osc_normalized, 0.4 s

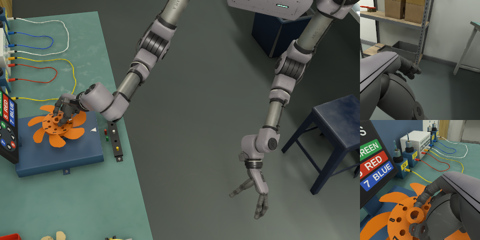R 491 -577 950, 43 -39 -81, -77 -63 -10, 13, tips 14 27 124, 22 65 125, 5 45 63, -12 43 55, -28 40 51. L 511 121 750, 63 -32 -71, -49 -87 -4, 96, tips 15 12 123, 26 -105 124, 5 -106 125, -16 -106 122, -40 -102 103. Base. Camera 1168 -57 1978, -61 -9 -78, -25 96 8

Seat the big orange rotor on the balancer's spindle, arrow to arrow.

[-0.012, -0.022, -0.041, 0.000, -0.001, -0.030, 0.99, 0.000, 0.000, 0.000, 0.000, 0.000, 0.000, 0.000, 0.000, 0.000, 0.000, 0.000, 0.000, 0.000, 0.000, 0.000, 0.000, 0.000, 0.000, 0.000, 0.000, 0.000, -1.00, 0.000, 0.000, 0.000, 0.000, 0.000, 0.000, 0.000, 0.000, 0.000, 0.000, 0.000, 0.000, 0.000, 0.000, 0.000, 0.000, 0.000, 0.000]
